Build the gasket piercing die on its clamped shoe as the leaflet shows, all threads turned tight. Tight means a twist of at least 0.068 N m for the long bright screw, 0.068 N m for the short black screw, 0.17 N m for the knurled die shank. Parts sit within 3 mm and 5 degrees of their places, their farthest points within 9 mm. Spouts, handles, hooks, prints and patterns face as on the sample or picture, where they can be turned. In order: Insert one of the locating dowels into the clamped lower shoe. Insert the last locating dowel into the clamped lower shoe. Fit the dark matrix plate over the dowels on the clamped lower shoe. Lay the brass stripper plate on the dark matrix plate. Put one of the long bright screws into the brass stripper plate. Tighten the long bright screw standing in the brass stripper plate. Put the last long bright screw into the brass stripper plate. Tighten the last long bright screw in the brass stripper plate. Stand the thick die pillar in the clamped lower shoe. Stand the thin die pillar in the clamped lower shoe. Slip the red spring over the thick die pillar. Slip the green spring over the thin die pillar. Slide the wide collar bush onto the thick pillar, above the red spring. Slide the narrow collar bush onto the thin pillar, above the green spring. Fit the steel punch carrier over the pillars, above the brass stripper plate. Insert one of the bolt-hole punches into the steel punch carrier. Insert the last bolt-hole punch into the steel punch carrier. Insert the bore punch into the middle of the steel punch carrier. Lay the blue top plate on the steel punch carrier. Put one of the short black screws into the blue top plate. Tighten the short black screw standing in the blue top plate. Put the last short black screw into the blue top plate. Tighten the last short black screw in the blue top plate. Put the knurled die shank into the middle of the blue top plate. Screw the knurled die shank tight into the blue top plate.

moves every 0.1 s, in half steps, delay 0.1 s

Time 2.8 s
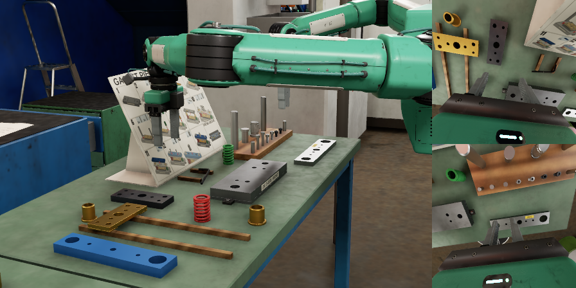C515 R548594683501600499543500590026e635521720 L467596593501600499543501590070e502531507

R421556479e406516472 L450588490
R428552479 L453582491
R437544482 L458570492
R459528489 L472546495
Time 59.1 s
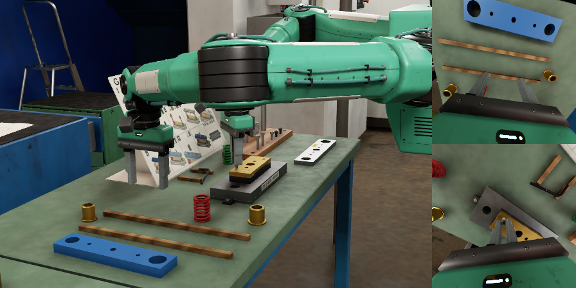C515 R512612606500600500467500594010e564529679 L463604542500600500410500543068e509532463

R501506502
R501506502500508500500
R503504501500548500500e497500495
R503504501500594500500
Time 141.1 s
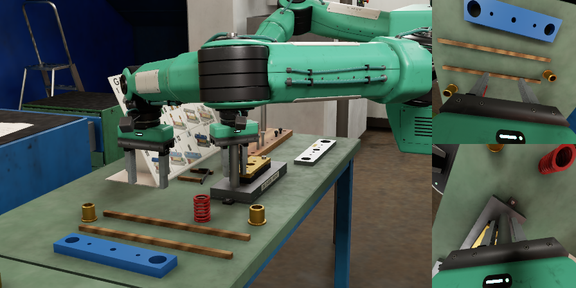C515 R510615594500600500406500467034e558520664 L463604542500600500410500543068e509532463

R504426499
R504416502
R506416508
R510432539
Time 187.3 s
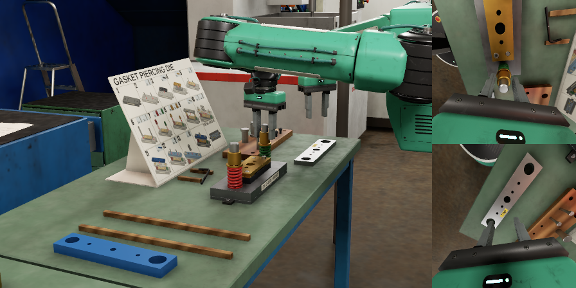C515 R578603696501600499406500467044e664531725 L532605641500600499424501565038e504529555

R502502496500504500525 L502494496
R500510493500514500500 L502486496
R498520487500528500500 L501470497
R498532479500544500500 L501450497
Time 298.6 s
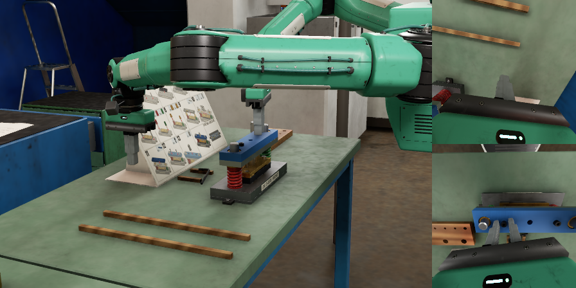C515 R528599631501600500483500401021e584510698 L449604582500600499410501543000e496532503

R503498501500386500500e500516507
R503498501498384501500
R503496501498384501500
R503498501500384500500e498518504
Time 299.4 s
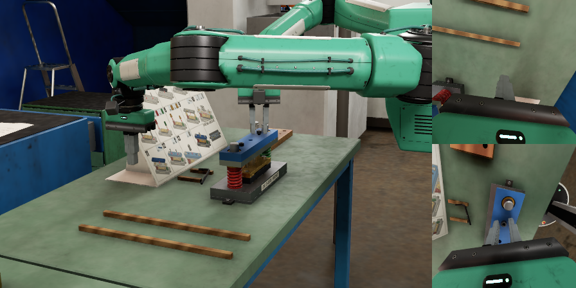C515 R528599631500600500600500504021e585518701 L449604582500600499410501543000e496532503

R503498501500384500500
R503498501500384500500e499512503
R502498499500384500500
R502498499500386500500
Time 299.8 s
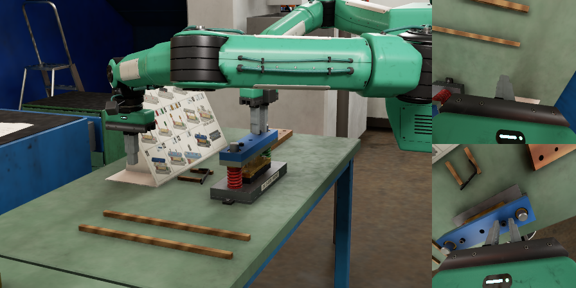C515 R528599631500600500559500581021e585520702 L449604582500600499410501543000e496532503

R503498501502388499500
R503498501500394500500e496510498
R502498499500430500500
R502498499500472500500
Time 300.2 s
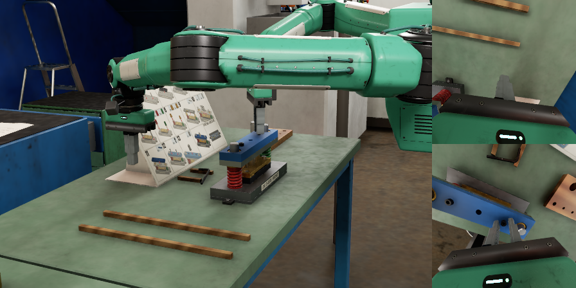C515 R528598631500600500487500599021e585522703 L449604582500600499410501543000e496532503

hold
R503500501
hold
hold
R503498501500500500479
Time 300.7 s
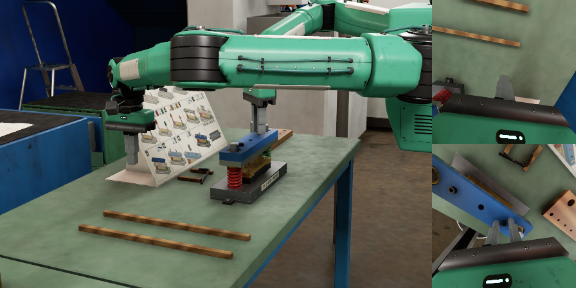C515 R528598631500600500466500594021e585523703 L449604582500600499410501543000e496532503

hold
hold
hold
R503498501500520500500
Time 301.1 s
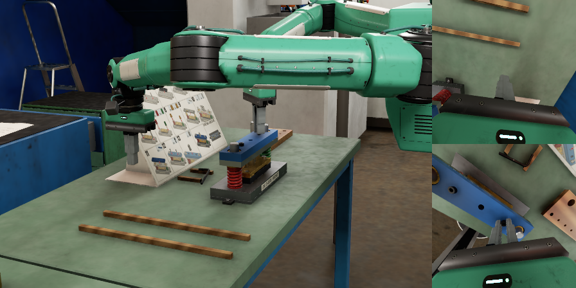C515 R528598631500600500466501594011e585523703 L449604582500600499410501543000e496532503

R503498501500564500500
R503498501500600500500e497492495
R503498501500614500500
R503498501502616499500
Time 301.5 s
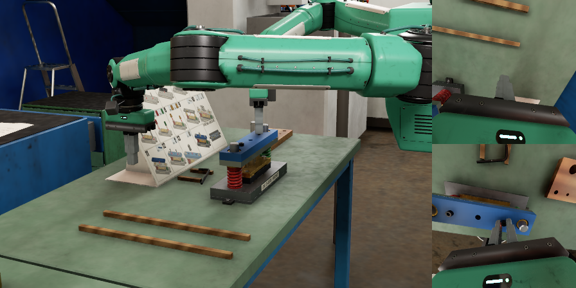C515 R528599631501600500520500598011e585522702 L449604582500600499410501543000e496532503

R503498501502616499500e496488493
R503498501501616502500
R503498501501618502500e499484496
R503498501502616499500
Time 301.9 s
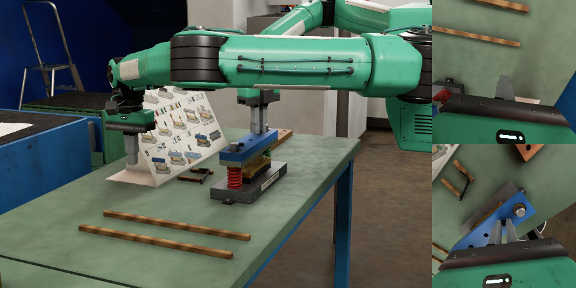C515 R528599631501600500589499545011e585519702 L449604582500600499410501543000e496532503

R503498501502616499500
R503498501500616500500
R503498501500616500500e498486494
R503498501500616500500
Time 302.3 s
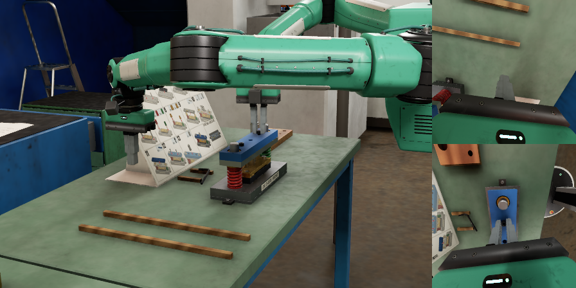C515 R528599631501600499591499459011e585517701 L449604582500600499410501544000e496532503

R503498501503616501500
R504498502502616499500e496482491
R504498499500616500500
R504498499503614501500
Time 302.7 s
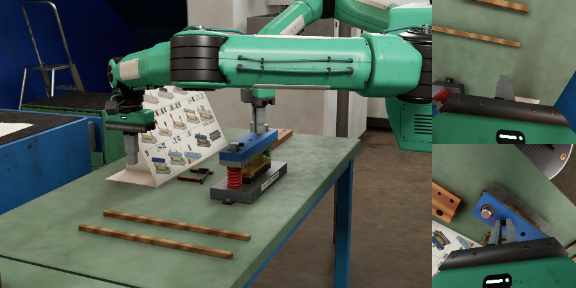C515 R528599631501600499535499406011e585512699 L449604582500600499410501543000e496532503

R504498499502616499500e498480489
R504498499500616500500
R504498499502616499500
R504498499502616499500
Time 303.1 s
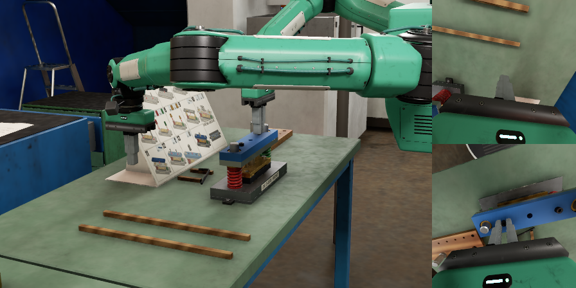C515 R528599631501600499440500420011e585508697 L449604582500600499410501543000e496532503

R504498499500616500500e495480486
R504500499500616500500
R504500499502616499500e495474482
R504500499502596499500
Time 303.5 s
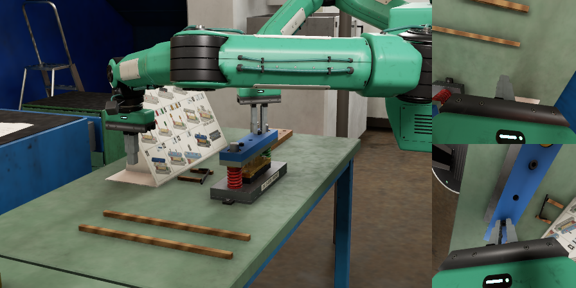C515 R528599631500600499400500497011e584503695 L449604582500600499410501543000e496532503

R504498499500550500500
R504498499500514500500
hold
hold
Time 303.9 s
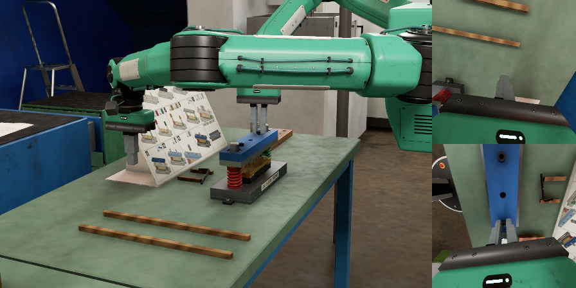C515 R528599631500600500405500530011e584499693 L449604582500600499410501543000e496532503

R504498499500500500510
hold
hold
hold
R500500500500480500500
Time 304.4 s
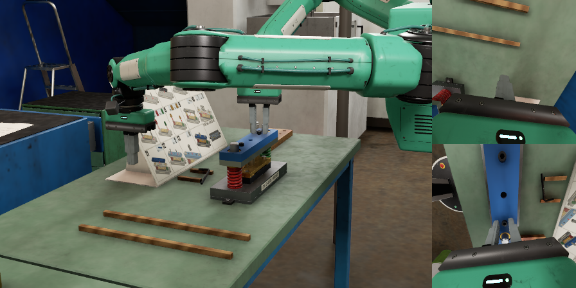C515 R528599631500600500405500530021e584499693 L449604582500600499410501543000e496532503

R500500500500434500500
R503498501500398500500
R503498501499388498500e499526513
R503498501499386498500
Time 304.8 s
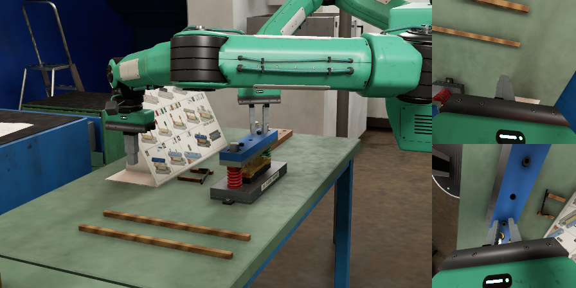C515 R528599631500600500401500486021e584503695 L449604582500600499410501544000e496532503

R503498501500384500500
R503500501498382501500
R503500501500382500500e497526509
R503498501500386500500
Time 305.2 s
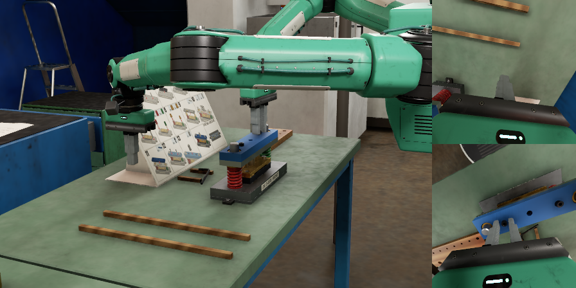C515 R528599631501600499449500414021e584509697 L449604582500600499410501543000e496532503

R502498499500386500500e499516506
R502498499498384501500
R503498501500384500500
R503500501500384500500e498516504
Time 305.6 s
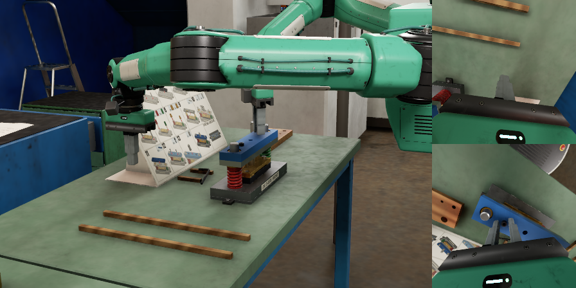C515 R528599631501600500524500403021e584512699 L449604582500600499410501543000e496532503

R503498501499384498500
R503498501499384498500
R502498499500384500500
R502498499500384500500e497514502
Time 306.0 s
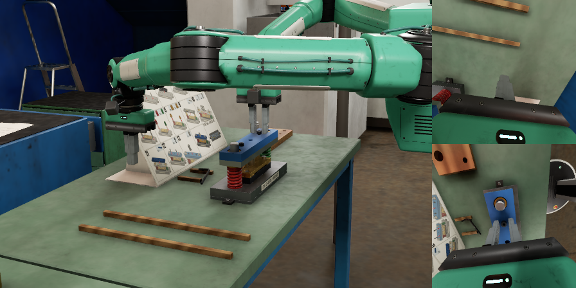C515 R528599631501600500595499468021e584516700 L449604582500600499410501543000e496532503

R502498499500382500500
R503500501500384500500
R503500501499386498500e501514504
R501498502499384498500
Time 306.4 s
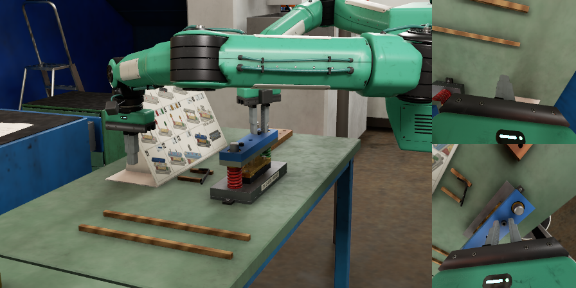C515 R528599631500600501584499554021e585519701 L449604582500600499410501543000e496532503

R502498499500384500500
R502498499500384500500e499510503
R503498501500384500500
R503498501500404500500
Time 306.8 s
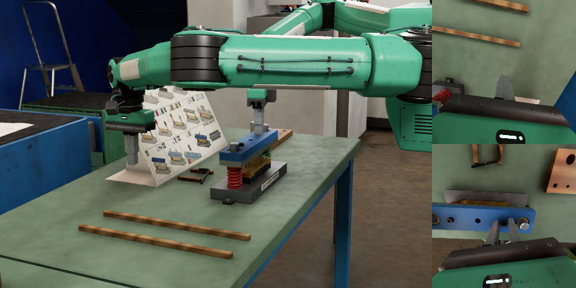C515 R528599631500600500510500599021e585521702 L449604582500600499410501543000e496532503

R502500499500448500500
R502500499500484500500
hold
R504498499500500500500
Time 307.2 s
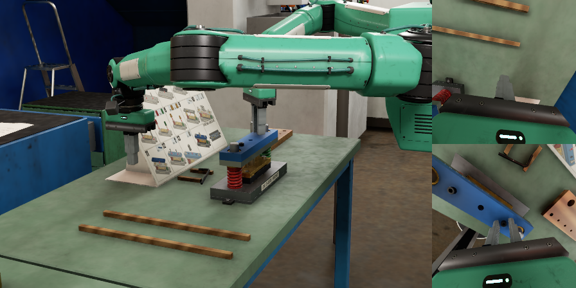C515 R528599631500600500466500594021e585523703 L449604582500600499410501543000e496532503

hold
hold
R501498502500500500479
hold
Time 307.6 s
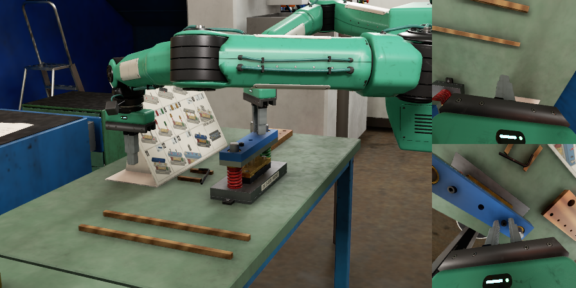C515 R528599631500600500465500594021e585523703 L449604582500600499410501543000e496532503

R502498499
hold
R503498501500518500500
R503498501500564500500e497494495
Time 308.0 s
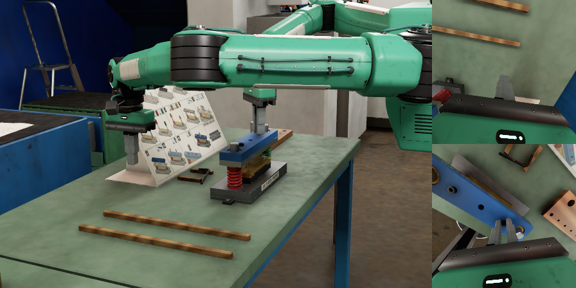C515 R528599631500600500467500594011e585523703 L449604582500600499410501544000e496532503

R503498501500602500500
R503498501500616500500e494490492
R503498501500616500500
R503498501500614500500
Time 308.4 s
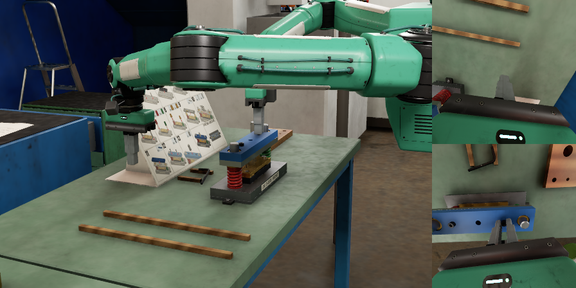C515 R528599631500600500541500591011e585521702 L449604582500600499410501543000e496532503

R503498501502616499500e496488493
R503498501502618499500
R503498501502616499500
R503498501502616499500e497490495
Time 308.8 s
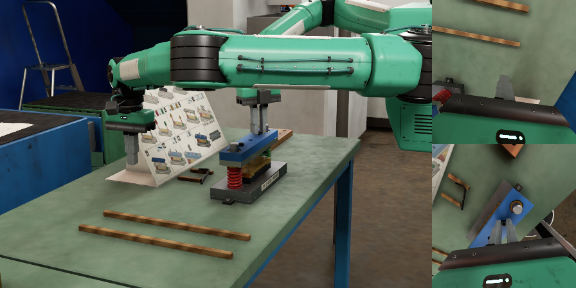C515 R528599631501600500597499525011e584518701 L449604582500600499410501543000e496532503

R504498502500616500500
R504498502502616499500e497484492
R506498501502616499500
R504498499503616501500
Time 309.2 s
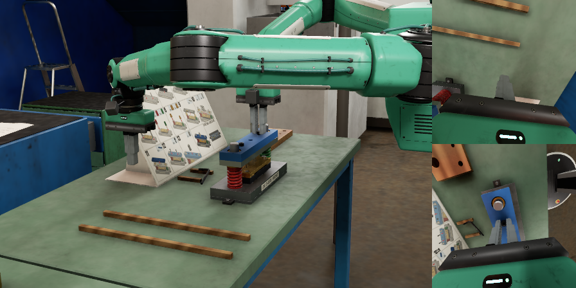C515 R528599631502600499580498440011e584515700 L449604582500600499410501543000e496532503

R504498499502616499500e496486491
R504498499500616500500
R504498499500616500500
R504500499502616499500e496480491
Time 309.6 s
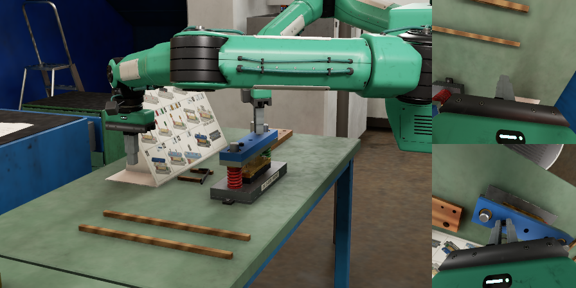C515 R528599631501600499515499401011e585512699 L449604582500600499410501544000e496532503

R504500499502616499500
R504500499502616499500
R504500499502616499500e497480488
R504500499502616499500
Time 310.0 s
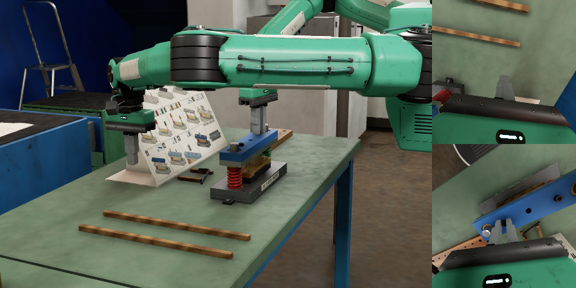C515 R528599631500600499424499435011e584507697 L449604582500600499410501543000e496532503

R504500499502614499500e496476483
R504500499500616500500
R504500499500598500500
R504500499500552500500
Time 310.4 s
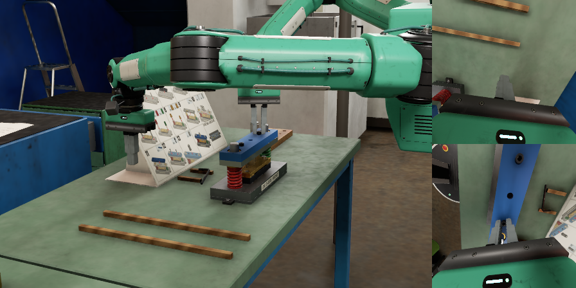C515 R528599631500600499401500516011e584501694 L449604582500600499410501544000e496532503

hold
hold
R503498501500500500500
hold
hold
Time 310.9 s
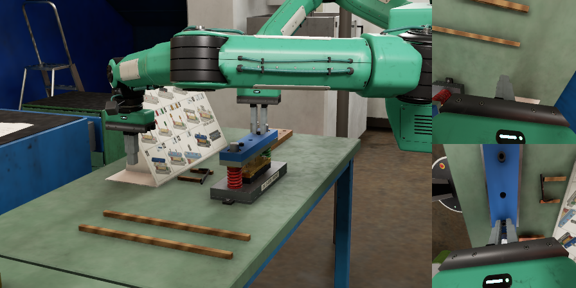C515 R528599631500600499405500530011e584500693 L449604582500600499410501543000e496532503

hold
R503498501500500500510
hold
R503498501500498500500
R502498499500468500500
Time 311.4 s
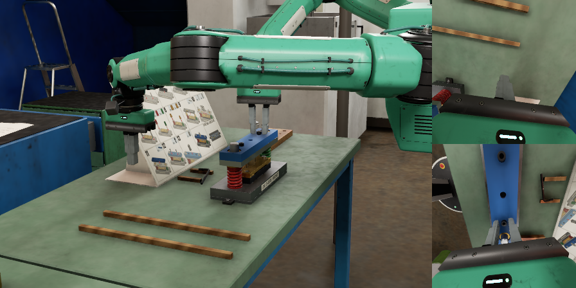C515 R528599631500600499405500530021e584500693 L449604582500600499410501543000e496532503

R503500498500420500500
R504500499500392500500
R503498501500386500500
R503498501500384500500e497526509
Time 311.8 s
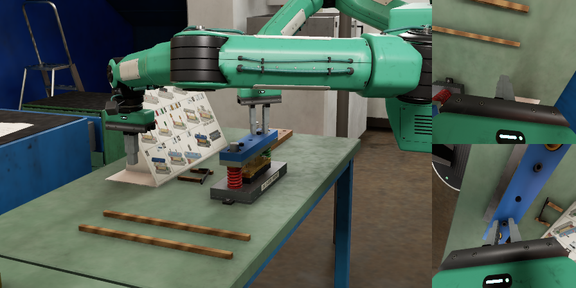C515 R528599631500600499405500468021e584504695 L449604582500600499410501544000e496532503

R503500501500384500500
R502498499500384500500
R503498501500384500500e497522507
R503498501499384498500
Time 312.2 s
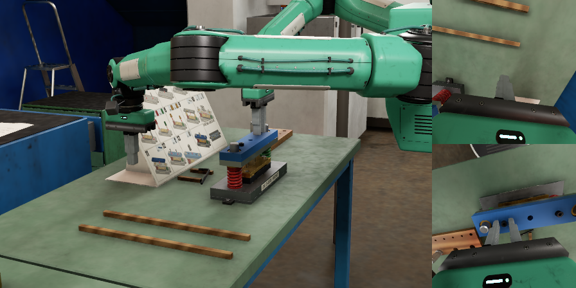C515 R528599631501600499465500406021e584509698 L449604582500600499410501543000e496532503

R503498501499384498500
R501500502500384500500e499516506
R503500501498384501500
R502498499500384500500
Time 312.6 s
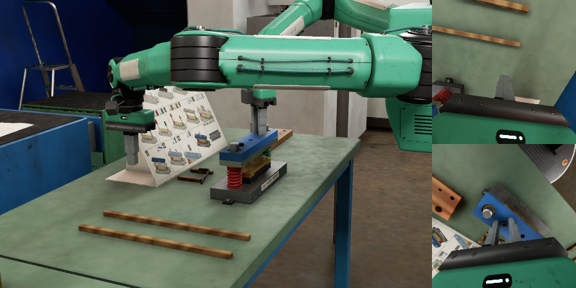C515 R528599632502600500551499414021e584513699 L449604582500600499410501543000e496532503

R502498499500382500500
R502498499500384500500e497516502
R503498501500384500500
R503498501499384498500e501512504
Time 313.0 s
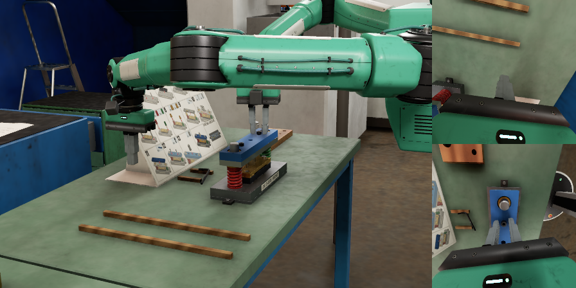C515 R528599631501600501599499486021e584517700 L449604582500600499410501543000e496532503

R503500501499384498500
R500498500500384500500
R503498501500384500500e499512503
R503498501500386500500
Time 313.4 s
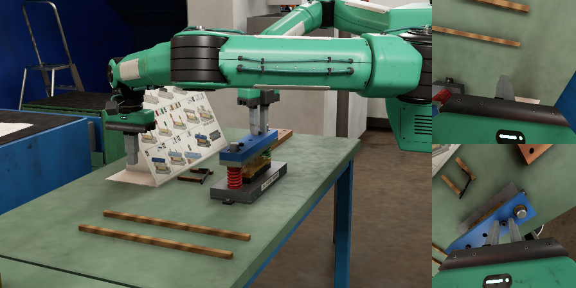C515 R528599631500600501573499569021e584520701 L449604582500600499410501543000e496532503

R502500499500384500500
R502500499500414500500
R503498501500462500500
hold
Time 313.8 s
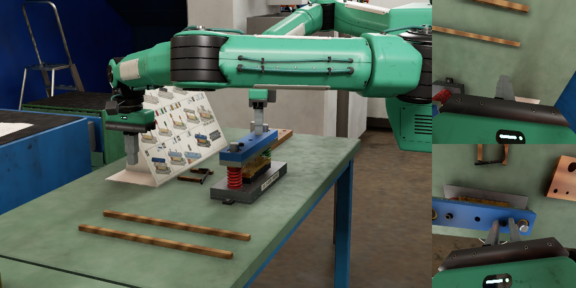C515 R528599631499600501510500599021e585522702 L449604582500600499410501543000e496532503

hold
R502498499500500500479
hold
hold
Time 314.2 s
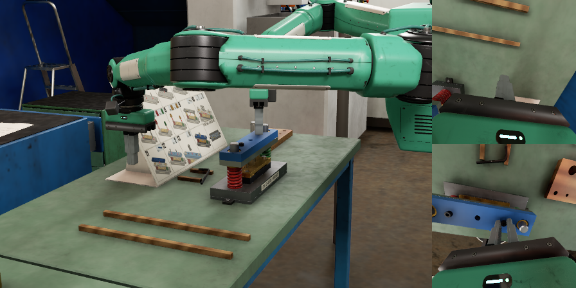C515 R528599631500600500509500600012e585522702 L449604582500600499410501543000e496532503

hold
R503498501500512500500e498496497
R503498501500556500500
R503498501500596500500
